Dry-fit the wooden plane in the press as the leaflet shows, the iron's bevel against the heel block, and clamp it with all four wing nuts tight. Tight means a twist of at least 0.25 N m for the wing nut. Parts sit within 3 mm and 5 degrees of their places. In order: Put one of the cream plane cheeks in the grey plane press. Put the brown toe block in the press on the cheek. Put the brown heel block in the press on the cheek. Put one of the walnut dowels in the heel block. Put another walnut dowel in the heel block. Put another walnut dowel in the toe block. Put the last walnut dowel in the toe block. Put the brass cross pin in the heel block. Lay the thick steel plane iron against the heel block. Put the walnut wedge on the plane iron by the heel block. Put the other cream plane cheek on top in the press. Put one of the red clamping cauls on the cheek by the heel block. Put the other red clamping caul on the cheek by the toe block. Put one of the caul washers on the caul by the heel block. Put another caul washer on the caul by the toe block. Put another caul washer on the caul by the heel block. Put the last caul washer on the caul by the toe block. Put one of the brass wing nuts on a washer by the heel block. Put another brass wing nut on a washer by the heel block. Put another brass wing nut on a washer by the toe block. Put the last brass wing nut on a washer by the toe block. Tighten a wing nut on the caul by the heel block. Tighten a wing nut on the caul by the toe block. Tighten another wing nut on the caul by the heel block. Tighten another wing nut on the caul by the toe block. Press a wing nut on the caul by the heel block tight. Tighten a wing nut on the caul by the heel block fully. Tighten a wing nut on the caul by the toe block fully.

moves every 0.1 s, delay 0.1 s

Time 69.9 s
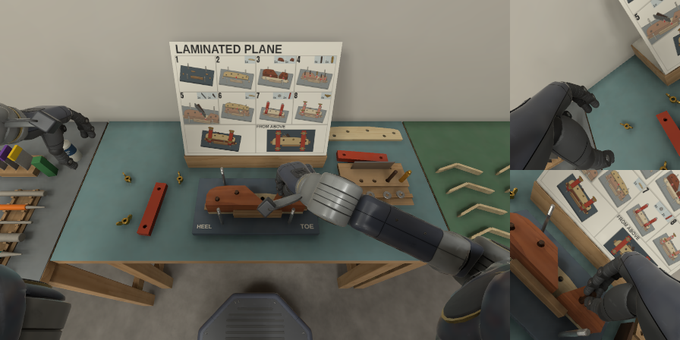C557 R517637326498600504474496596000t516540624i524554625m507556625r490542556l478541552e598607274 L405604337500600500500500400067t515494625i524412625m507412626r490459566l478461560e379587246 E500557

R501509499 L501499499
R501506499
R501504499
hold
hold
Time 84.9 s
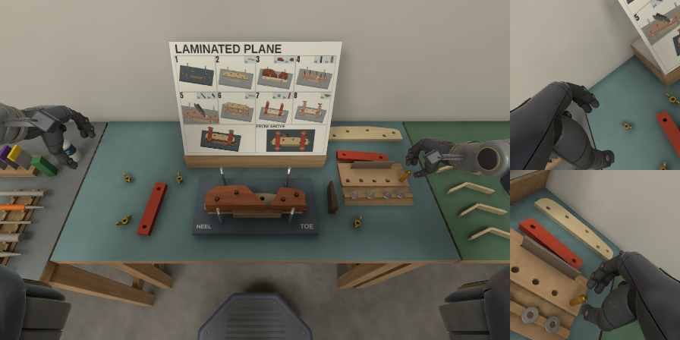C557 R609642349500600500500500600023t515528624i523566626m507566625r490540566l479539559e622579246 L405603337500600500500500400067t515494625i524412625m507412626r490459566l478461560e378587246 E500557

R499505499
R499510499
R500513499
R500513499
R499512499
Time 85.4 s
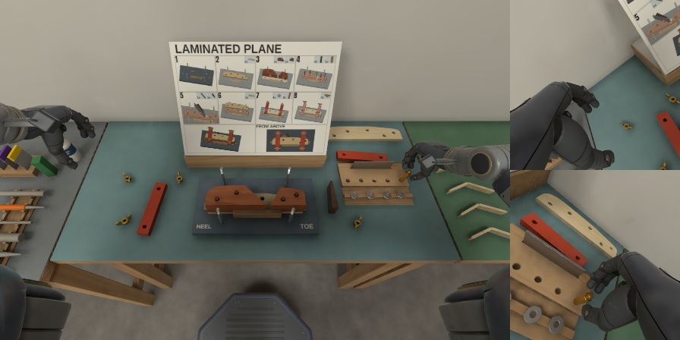C557 R609647349500600500500500600023t515528624i523566626m507566625r490540566l479539559e621582247 L404603337500600500500500400067t515494625i524412625m507412626r490459566l478461560e378587246 E500557

R500511500501501500500
R500507499
hold
hold
hold
R500500500t500505500i500494500m500495500
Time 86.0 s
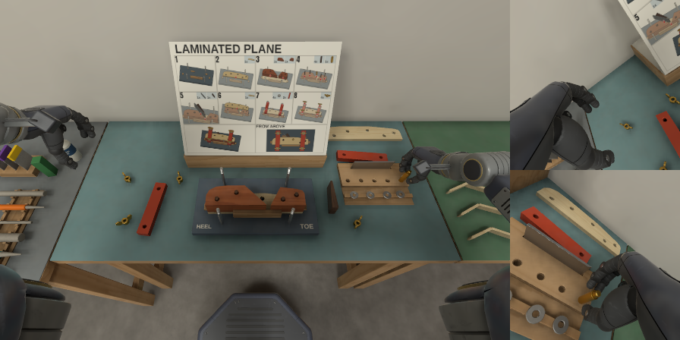C557 R609651349500600500501500600023t515528624i523566626m507566625r490540566l479539559e620585246 L404603337500600500500500400067t515494625i524412625m507412626r490459566l478461560e378587246 E500557

R500501500
Ri500494499
Rt500504500i500493499m500495500
Rt500504500m500495500
Rt500504500i500496500
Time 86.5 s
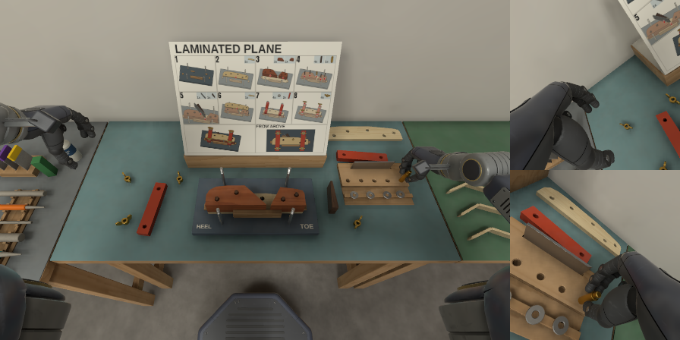C557 R609651349500600500501500600009t515534625i524557625m507559625r490540566l479539559e619585247 L404603337500600500500500400067t515494625i524412625m507412626r490459566l478461560e378587246 E500557

Rt499500500i500501500m500495500
Rt500505498i500499499m499498499
Rt501510497i499496499m499497498r500501498l500500498
Ri499496499r500500497l501500497
Rt500507498i499497499
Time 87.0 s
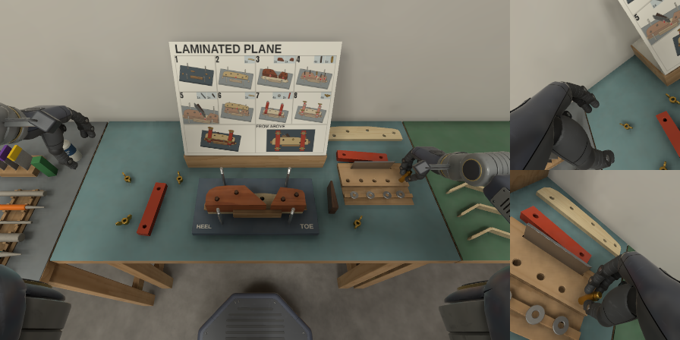C557 R609651349500600500501500600006t516536624i524556625m506558625r490540565l478539559e619585247 L404603337500600500500500400067t515494625i524412625m507412626r490459566l478461560e378587246 E500557

R500498499t500507498i499497499m500495498r500500497l501501497
R500490499r500500497e503492501
R498482499i499496499l500500498
R492483497500499500500r500501497l500500498
R484486496500498500500t500508497l500500498
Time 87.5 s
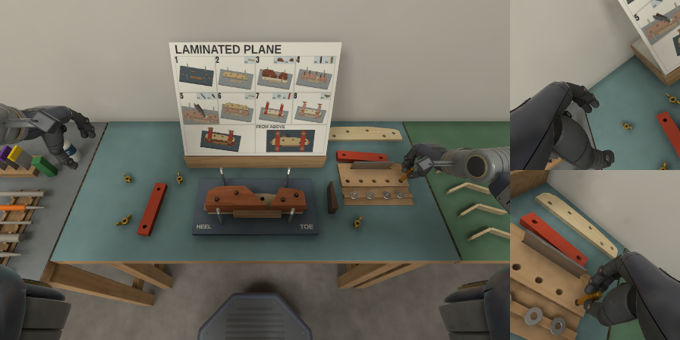C557 R608647349500600500501500600006t515536624i523556625m506558625r490540561l479540555e620583247 L404604337500600500500500400067t515494625i524412625m507412626r490459566l478461560e378587245 E500557

R473486495500496500500t500510497i499496498r500501497l500501498
R462485493500494500500t501511496i499495498m500494497l500501498
R455485492500493500500r500501498e502496505
R451485491500493500500
R451485491499493500500r500501499l500501499
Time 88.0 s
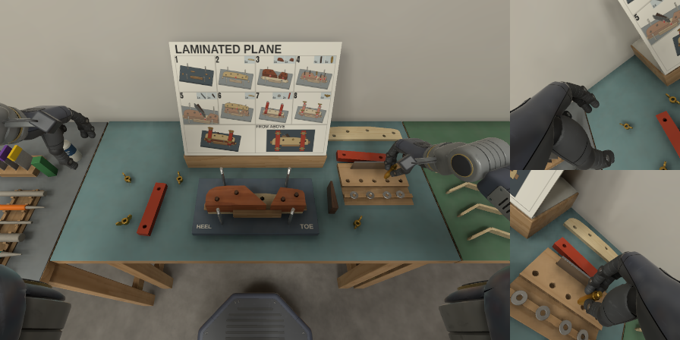C557 R589639346500600501491499600005t515536624i523556625m506558625r490541557l478541552e621581247 L404603337500600500500500400067t515494625i524412625m507412626r490459566l478461560e378587246 E500557

R451486491499493500500
R450488491500493500500e498503519
R450488491500493501500e498503521
R450489491500492501500e496503526
R450490491500492500500
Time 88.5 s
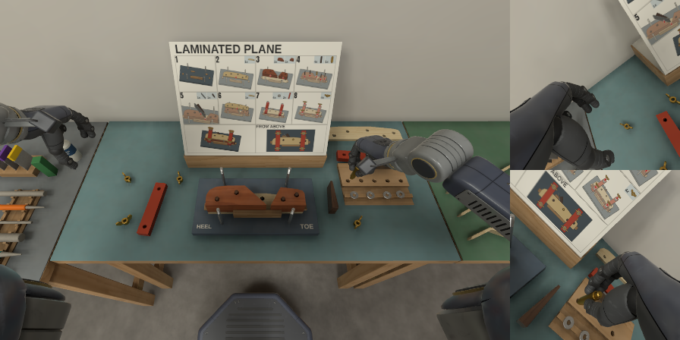C557 R562632341500600500477500597005t515536624i523556625m506558625r490542556l478542551e620582255 L405603337500600500500500400067t515494625i524412625m507412626r490459566l478461560e378587246 E500557

R450491491500493500500
R450492491500493500500
R450494490500492500500e484506539
R450495490500492500500e481505540
R450498491500493500500t500510497r500501499e476507541
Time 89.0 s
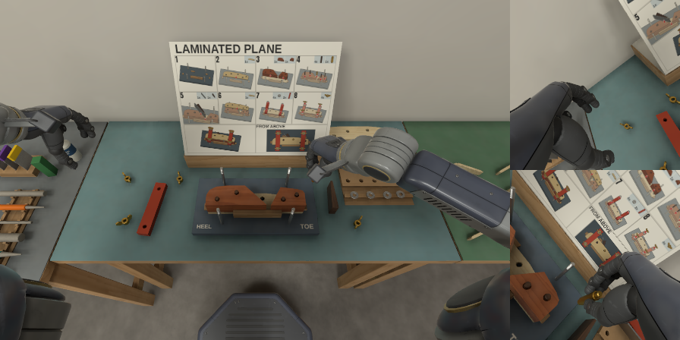C557 R534628337500600500463500593005t515536624i523556625m506558625r490542556l478542551e614586274 L405603337500600500500500400067t515494625i524412625m507412626r490459566l478461560e378587245 E500557

R450502491500493501500e472509538
R453507491500493501500e470511532
R458512492501494500500e471511526
R468518493501495500500
R479522495500497500500
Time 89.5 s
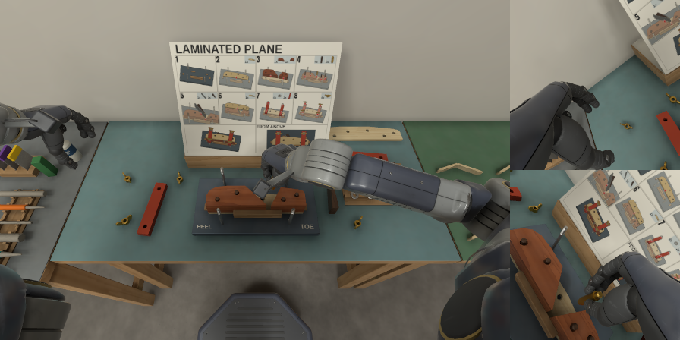C557 R508632333500600500452500588005t515536624i523555625m506558625r490543556l478542551e600591293 L405604337500600500500500400067t515494625i524412625m507412626r490459566l478461560e379587245 E500557

R490524497500498501500
R497523498
R501513499
hold
hold
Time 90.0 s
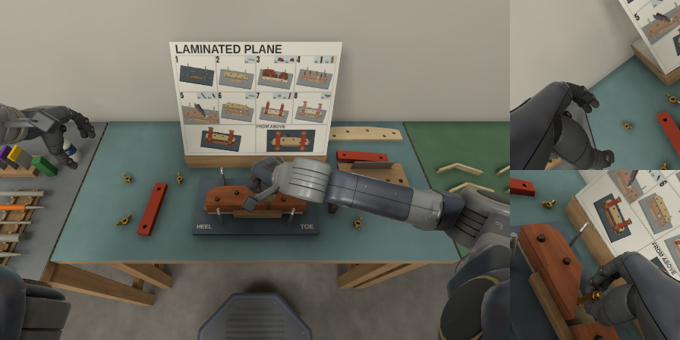C557 R504642332500600500450500586005t515536624i523555625m506558625r490543556l478542551e595597293 L405603337500600500500500400067t515494625i524412625m507412626r490459566l478461560e378587245 E500557

R500501497502500499500
R499503495504500499500
R500504496
R501504499e500499501
R502503501
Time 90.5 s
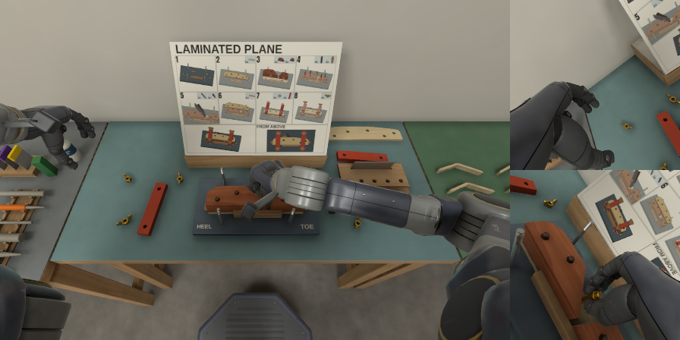C557 R504644331501600504450497586005t515536624i523555625m506558625r490543556l478542551e595598292 L405604337500600500500500400067t515494625i524412625m507412626r490459566l478461560e379587245 E500557

R501503501
R501504500
R500504498501500500500
R501503498
R501502499
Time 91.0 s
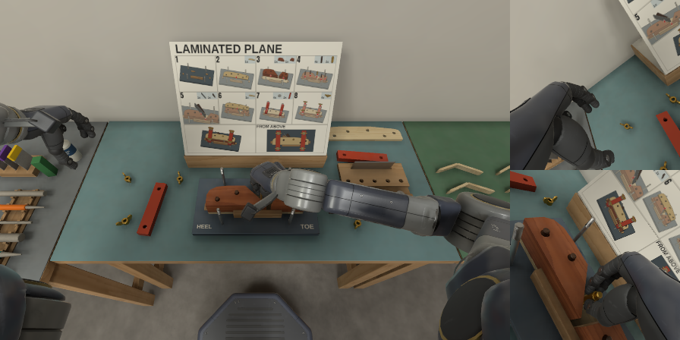C557 R504646331501600504450497586005t515536624i523555625m506558625r490543556l478542551e595598291 L405603337500600500500500400067t515494625i524412625m507412626r490459566l478461560e379587245 E500557

hold
hold
hold
Rt500505499i500498499m500497499
R501498499t500499500i500499500m500499500
Rt500499500i500502500m500502500
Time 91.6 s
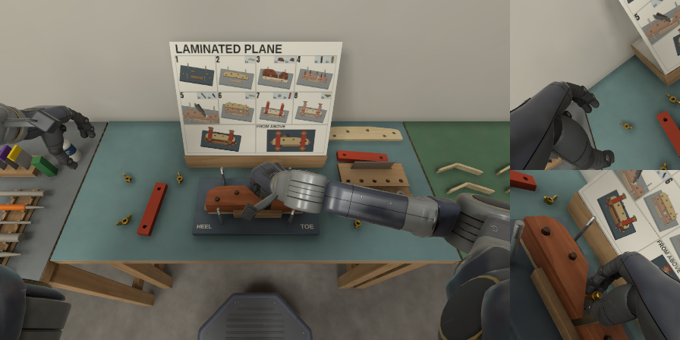C557 R504646331501600504450497586007t515535624i524555625m507558625r490543556l478542551e595599291 L405603337500600500500500400067t515494625i524412625m507412626r490459566l478461560e379587245 E500557

R501495499t500498500i500503500m500503500
R502483499500501500500t500497500i500505500m500504500
R505470500t500495500i500506500m500505500r500499502l500499501
R512466503500502500500t500496500i500506500r500497503l501498505e507484507
R519468507500504500500m500502500r500498506l500499503e512483503
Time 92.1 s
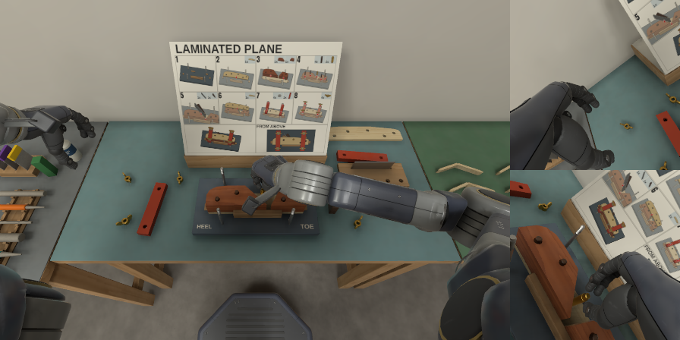C557 R505637332501600504451496587017t515531624i524561625m507563625r490542557l478541551e595597293 L405603337500600500500500400067t515494625i524412625m507412626r490459566l478461560e379587245 E500557

R529474511500506500500r500499504l501498506e518485494
R538481514500507500500r500500503e523487485
R545489516500509501500r500500502l501499504e526490476
R549496517500510501500r500500502e524493471
R550501519500510501500r500500502e521495469
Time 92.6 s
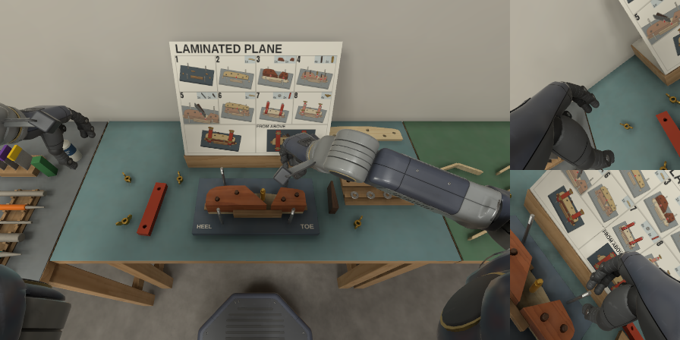C557 R524627339501600504463496593020t515529624i524564625m507564625r490540562l479539558e606589287 L405603337500600500500500400067t515494625i524412625m507412626r490459566l478461560e378587245 E500557

R549506519500510501500i500500501r500500502l500500501e517497470
R548510518500510500500r500500502e513499473
R548512518501510500500r500500502e509500476
R548514518501510500500e508500478
R547516517501510500500e505501482
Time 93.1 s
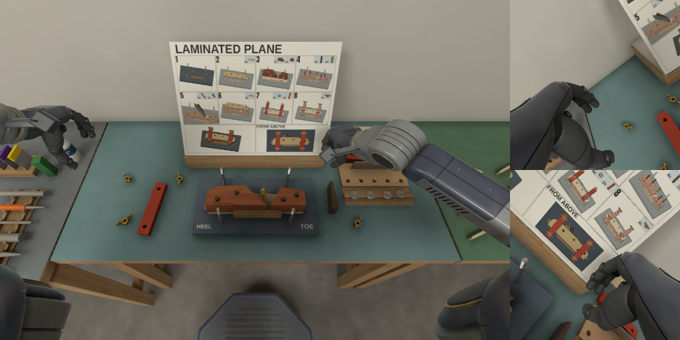C557 R551632350500600505482496598020t515529624i524564626m507564625r490540565l479539559e615587271 L405603337500600500500500400067t515494625i524412625m507412626r490459566l478461560e378587245 E500557

R546518517501510501500
R544519516500509501500
R537517513500507500500
R528515510501506500500
R516515506
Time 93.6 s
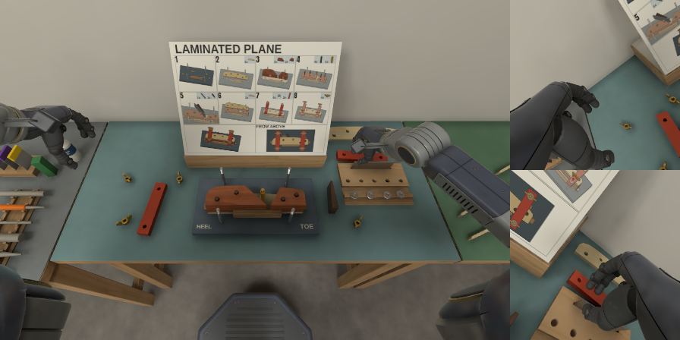C557 R575642360500600505499495600020t515529624i524564626m507564625r490540566l479539559e616590263 L404603337500600500500500400067t515494625i524412625m507412626r490459566l478461560e378587245 E500557

R506514502e498504500
R501508499e499501501
R500502499
hold
hold
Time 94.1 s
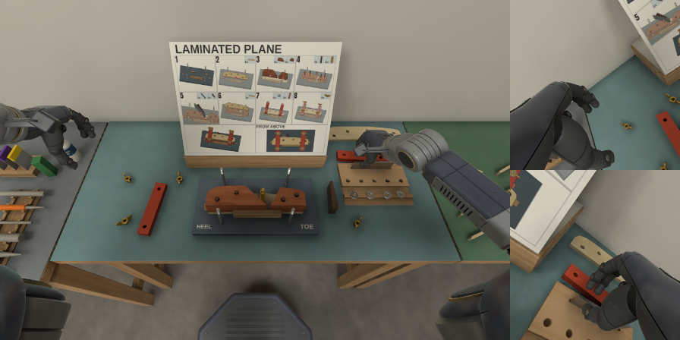C557 R577647361500600505500495600020t515529624i524564626m507564625r490540566l479539559e615591262 L405603337500600500500500400067t515494625i524412625m507412626r490459566l478461560e378587245 E500557

R500505499t500501500i500499500
R500511499m500499500
R500513499
R500512499
R500507499
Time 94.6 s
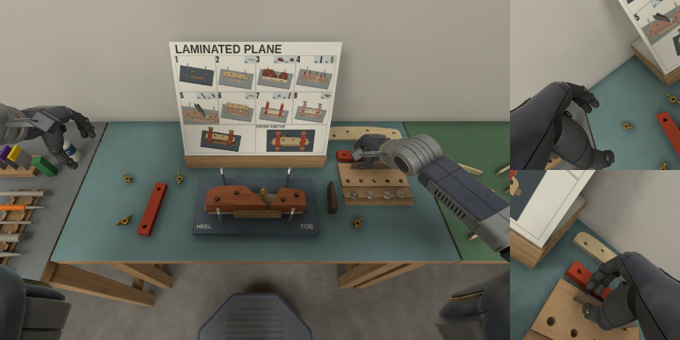C557 R577651361500600505500495600018t515530624i524563626m507564625r490540566l479539559e614593262 L405603337500600500500500400067t515494625i524412625m507412626r490459566l478461560e378587245 E500557

hold
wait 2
R500500499t500504500i500494500m500495500
hold
Rt500504500i500493499m500495500
Rt500504500i500493499m500495500
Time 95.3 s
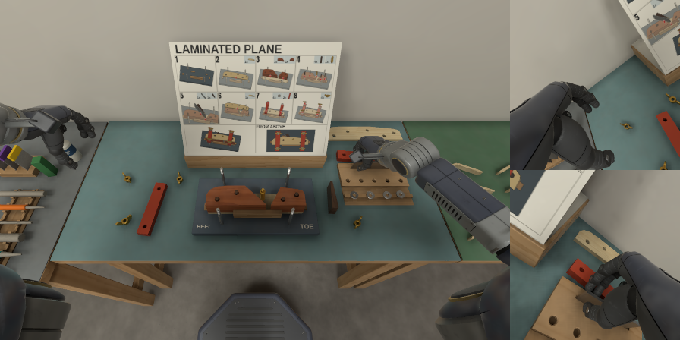C557 R577653361500600505500495600012t515533624i524559626m507560625r490540566l479539559e613594262 L405603337500600500500500400067t515494625i524412625m507412626r490459566l478461560e378587245 E500557

Rt500504500i500494500m500495500
R500500499t500504500i500495500m500495500
Ri500499500m500495500
Rt501512496i498494497m499495497r500500499l500500499
Rt503525489i497488494m499490494r500500497l501500497
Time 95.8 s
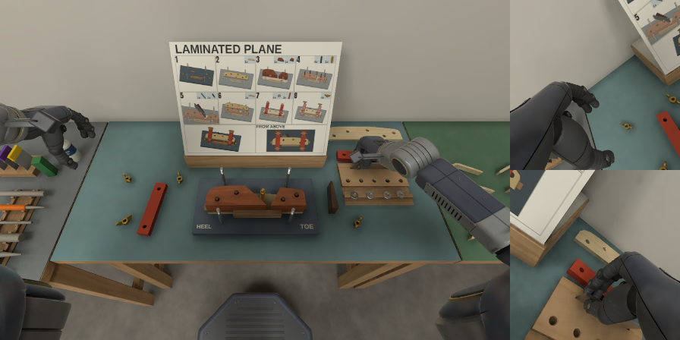C557 R577653361500600505500495600002t515536625i524553626m507553626r490540566l479539559e613594262 L405603337500600500500500400067t515494625i524412625m507412626r490459566l478461560e378587245 E500557

Rt505535481i495482491m498485490
Rt505533483r500500497
Rt504533483i494482492m498484491r500500497l501500497
hold
Rr500500497
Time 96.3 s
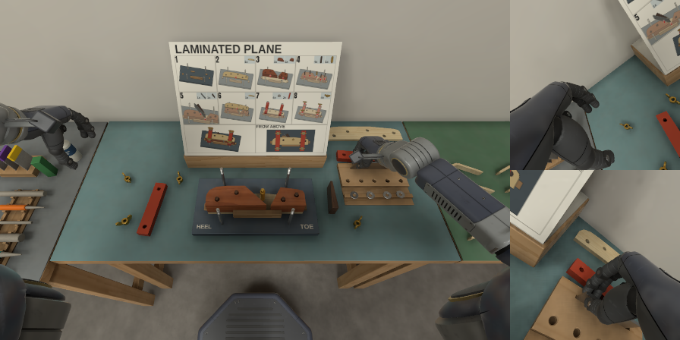C557 R577653361500600505500495600000t516539624i526552625m508553625r490540562l479539556e613594262 L405603337500600500500500400067t515494625i524412625m507412626r490459566l478461560e378587245 E500557

Ri493482491r500500497l500500498
hold
hold
Rr499501498l500501499
hold
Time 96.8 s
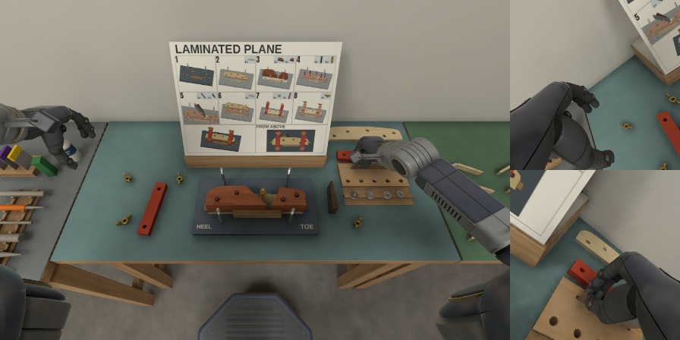C557 R577653361500600506500494600000t514539624i522552625m505552625r491540558l479539553e613594262 L405603337500600500500500400067t515494625i524412625m507412626r490459566l478461560e378587245 E500557

R501498499
R501489499r500501499l500501499
R500478499
R498469498500501500500e508485505
R494462498500502500500r500502499l500501499e508483508
R486460497500504499500e504487512
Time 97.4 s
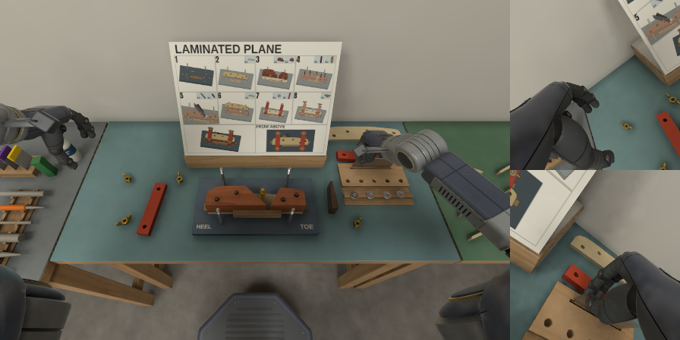C557 R576645360500600505500495600000t514539624i522552625m505553625r490541557l478541551e615590262 L404603337500600500500500400067t515494625i524412625m507412626r490459566l478461560e378587245 E500557

R477462495500506499500e500492517
R466467493500508500500e495496525
R458471491500510500500e489499533
R454477490500512500500e482501541
R451483489500513500500e475502547
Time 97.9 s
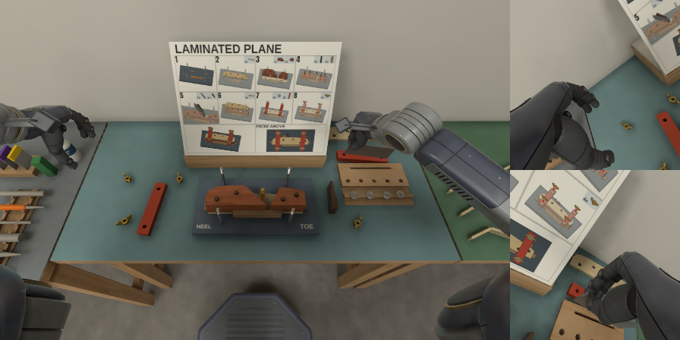C557 R562626358500600506513494599000t514539624i522552625m505553625r490543556l478542551e614587273 L405603337500600500500500400067t515494625i524412625m507412626r490459566l478461560e378587245 E500557

R449488489499513499500e468503551
R449491489499513499500e460502551
R449494489500513500500e454503547
R449496489500513500500e448503542
R449498489500513500500e443502537
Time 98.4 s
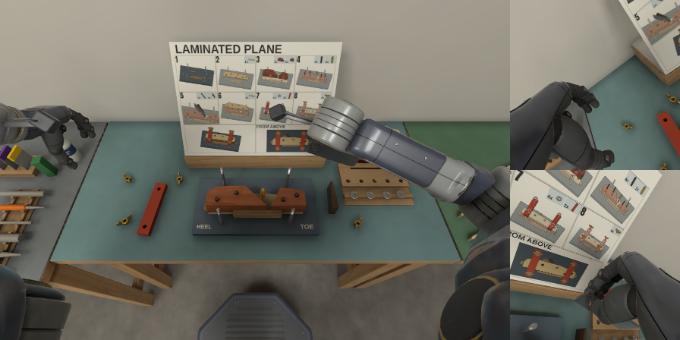C557 R534620352502600505537494593000t514539624i522552625m505553625r490543556l478542551e596588299 L405603337500600500500500400067t515494625i524412625m507412626r490459566l478461560e378587245 E500557

R449500489500513499500e441500532
R448503488499513499500e443481533
R449503488499513500500e446460533
R451503489500513500500e446459526
R455505490500512500500e446471515
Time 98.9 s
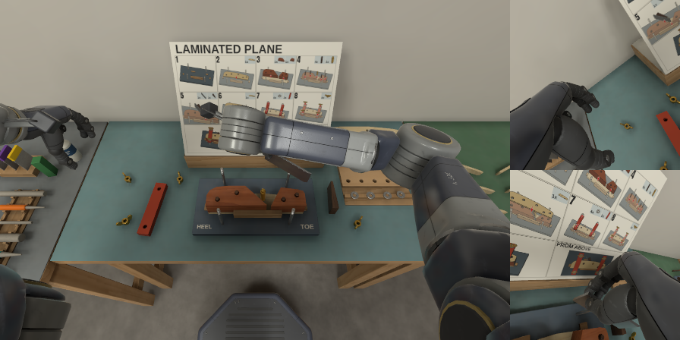C557 R506621346504600504559495580000t514539624i522552625m505553625r490543556l478542551e565581318 L405604337500600500500500400067t515494625i524412625m507412626r490459566l478461560e379587245 E500557

R465506492500509501500e458486505
R477507494500506501500e472495500
R490513496e486496500
R499517498e495498500
R502511499e499499500
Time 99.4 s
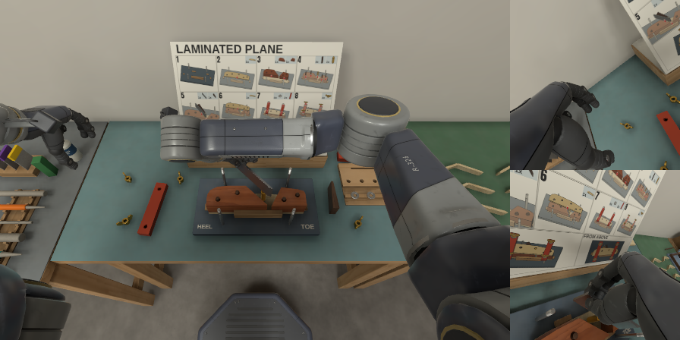C557 R489626343504600504571494570000t514539624i522552625m505553625r490543556l478542551e545573321 L405604337500600500500500400067t515494625i524412625m507412626r490459566l478461560e379587245 E500557

Re499500500
hold
hold
hold
hold
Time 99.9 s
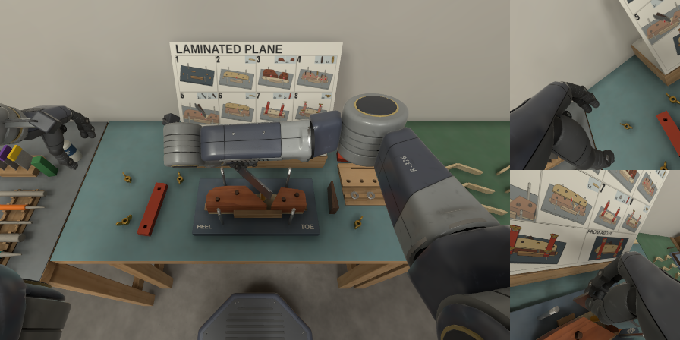C557 R489629343504600504571495571000t514539624i522552625m505553625r490543556l478542551e545573321 L405604337500600500500500400067t515494625i524412625m507412626r490459566l478461560e379587245 E500557

R502499499
hold
hold
Rt504532483
hold
hold
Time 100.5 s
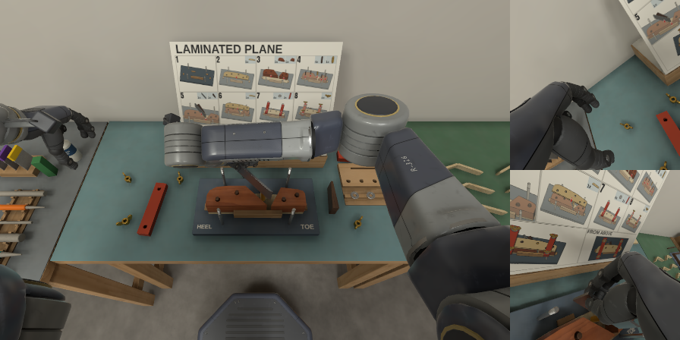C557 R489629343504600504571495571000t514539624i522552625m505553625r490543556l478542551e545573321 L405604337500600500500500400067t515494625i524412625m507412626r490459566l478461560e379587245 E500557

R500502499499501497500e493497500
R499505499498501495500e487494500
R498505499497501495500e487492500
R498504499498501496500e488492500
R500507499e491494500
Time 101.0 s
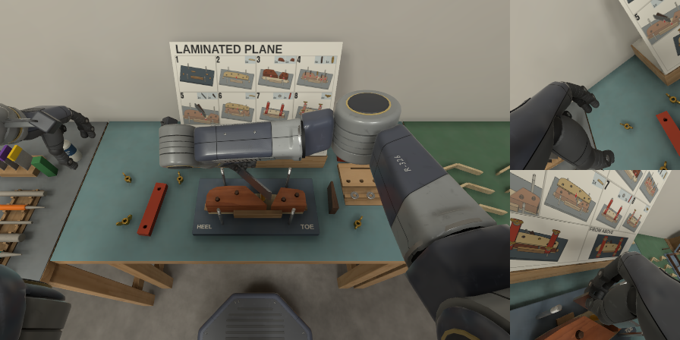C557 R488631343509600501571493570000t514539624i522552625m505553625r490543556l478542551e541571321 L405604337500600500500500400067t515494625i524412625m507412626r490459566l478461560e379587245 E500557

R501512499e494495500
R501516499e495501499
R501519499e495507498
R501520498e495510497
R500518498e495509497
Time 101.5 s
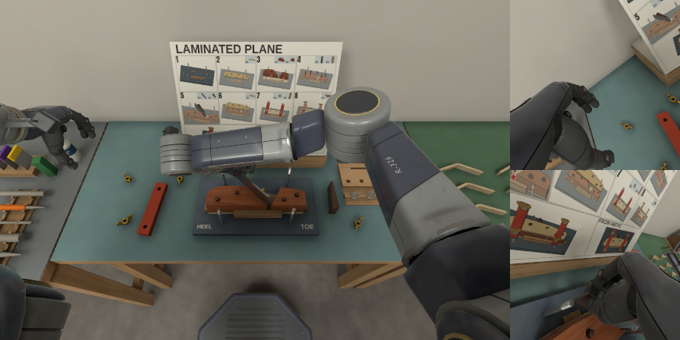C557 R488639343511599500571492569000t514539624i522552625m505553625r490543556l478542551e538570321 L405603337500600500500500400067t515494625i524412625m507412626r490459566l478461560e379587245 E500557

R501514498
R501510498499501500500
R502504498500502499500
R502501497500502500500
R502500497500502500500
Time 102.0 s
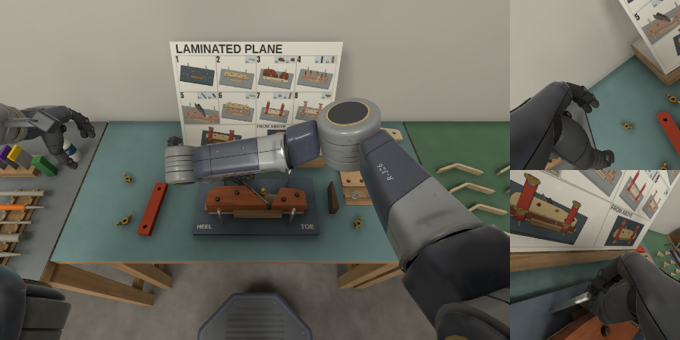C557 R488646343511599500572492569000t514539624i522552625m505553625r490543556l478542551e536574320 L405603337500600500500500400067t515494625i524412625m507412626r490459566l478461560e379587245 E500557

R502500497
hold
hold
hold
Rt502517493i499490496m500491495
Rt500499500i500499500m500499500
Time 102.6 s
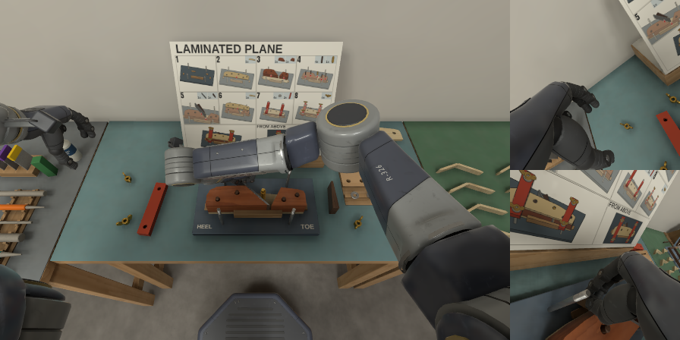C557 R488646342511599500574492567000t514539624i522552625m505553625r490543556l478542551e536575320 L405603337500600500500500400067t515494625i524412625m507412626r490459566l478461560e379587245 E500557

Rt500499500i500502500m500502500
Rt500498500i499503500m500503500
R501499499t500498500i500504500m500504500
R501497499t500495500i500507500m500506500r500499502l500499501
R503489499t501496500r500497503l501497503
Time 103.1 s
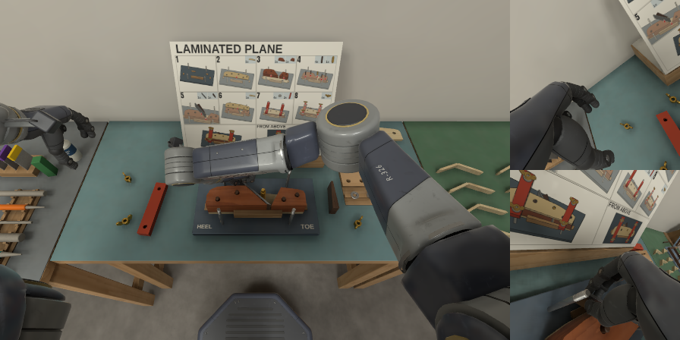C557 R488646342512599500574492567006t514535624i523555626m505557626r490543556l478542551e536574320 L405603337500600500500500400067t515494625i524412625m507412626r490459566l478461560e379587245 E500557

R507481499500499501500t501498500i501504500r500498506l500499504
R518476498500496501500m501501500r500499504l500499503
R529474498500494501500r500500503l500500506e532475509
R538475497500492501500r500500502e539467508
R544476496500490501500r500500502e549469504
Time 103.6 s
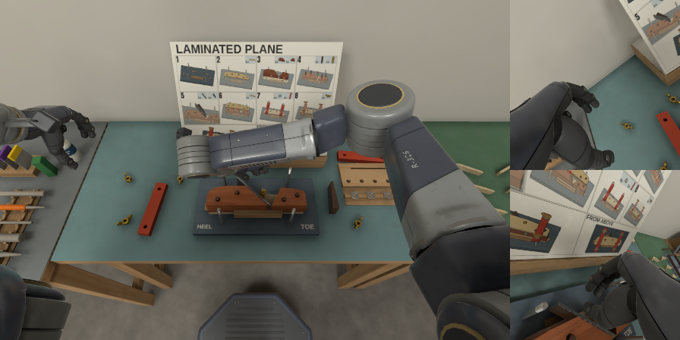C557 R498635342510599501569493572013t514532624i524560626m506561626r490541562l478539557e546568322 L405604337500600500500500400067t515494625i524412625m507412626r490459566l478461560e379587245 E500557

R547478496500490501500r500500502e555475498
R547479496499490501500r500500502e555478492
R547480497499490501500r500500502e556480486
R547482497500490501500r500500502e558480479
R547483496500490501500e556476473
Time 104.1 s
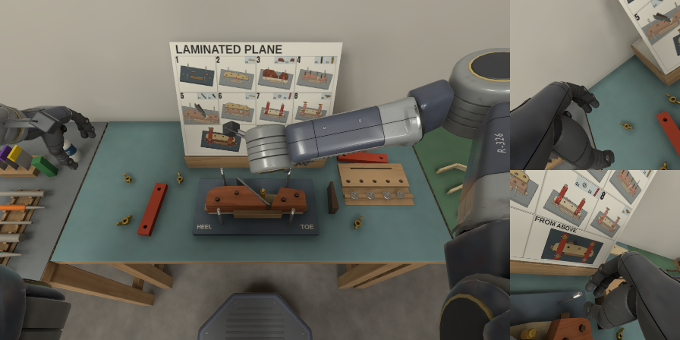C557 R523624340507600502553495584013t514533624i524560626m506561626r490541565l478540559e576554320 L405604337500600500500500400067t515494625i524412625m507412626r490459566l478461560e379587245 E500557

R548484495499490501500e557479464
R548483497499489501500e559484454
R549484497499489501500e555485445
R549484496500490502500
R549485496500490502500e543489430
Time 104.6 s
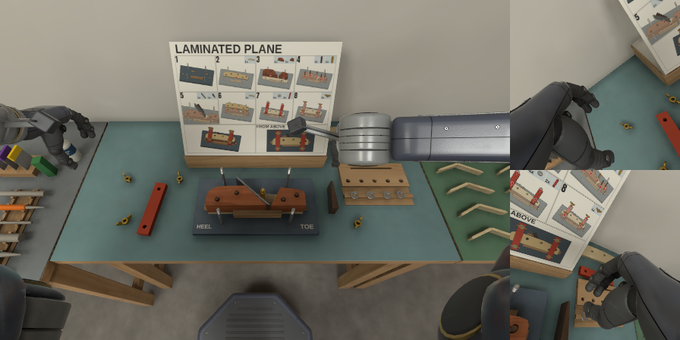C557 R548615339505600502535497594013t514533624i524560626m506561626r490541566l478540559e607543297 L405603337500600500500500400067t515494625i524412625m507412626r490459566l478461560e378587245 E500557

R549486496499489501500
R549486497499489501500
R549486497500490501500e516502431
R549487497500490501500e509504437
R548489496499489501500
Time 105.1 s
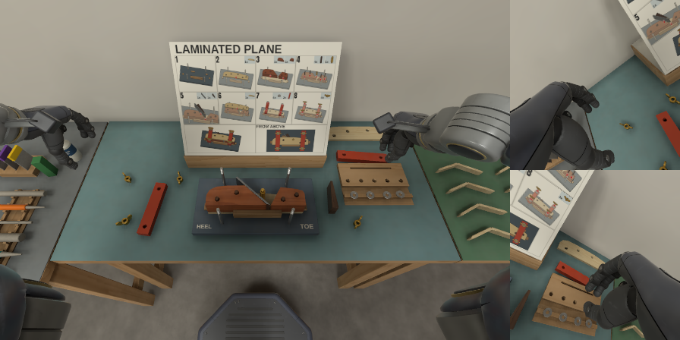C557 R575607337502600501516498599013t514533624i524560626m506561626r490541566l478540559e624538259 L405603337500600500500500400067t515494625i524412625m507412626r490459566l478461560e378587246 E500557

R546490497499489501500
R536493497500492501500
R525496498500494500500
R513499498
R504500499500499500500
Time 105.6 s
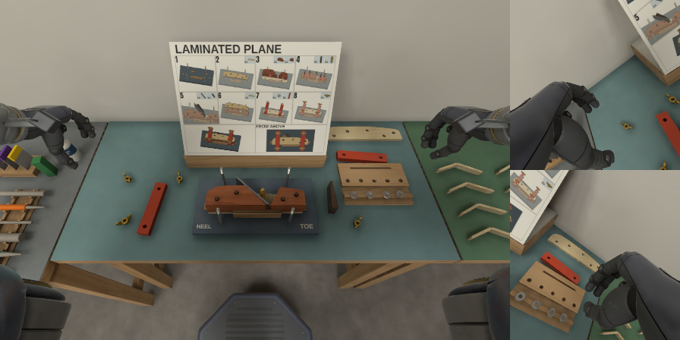C557 R594603336500600500501500600013t514533624i524560626m506561626r490541566l478540559e624539238 L404603337500600500500500400067t515494625i524412625m507412626r490459566l478461560e378587246 E500557

hold
hold
hold
hold
R499500498e499496502
R498500498
